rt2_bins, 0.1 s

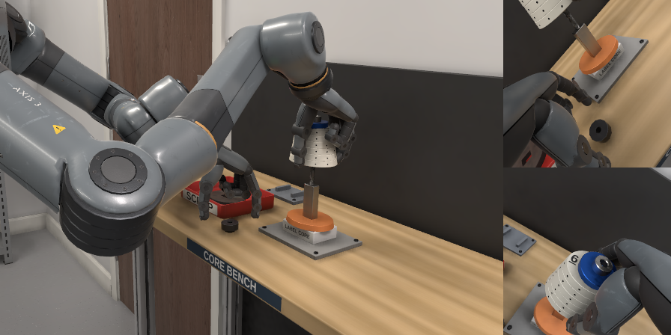R 620 -86 1012, -6 17 -98, 93 36 0, 59, tips 17 10 124, 27 87 125, 6 84 125, -14 43 56. L 489 -8 898, 0 0 -100, -100 -4 0, 50, tips 17 -2 124, 28 -92 125, 6 -43 74, -13 -40 66. Base. Camera 288 -868 1210, 26 93 -25, 96 -26 2

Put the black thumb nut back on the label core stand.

0 128 128 122 128 128 128 136 128 128 128 128 128 128 128 128 128 128 128 128 128 128 128 128 128 128 137 128 126 128 127 130 128 128 128 128 128 128 128 128 128 128
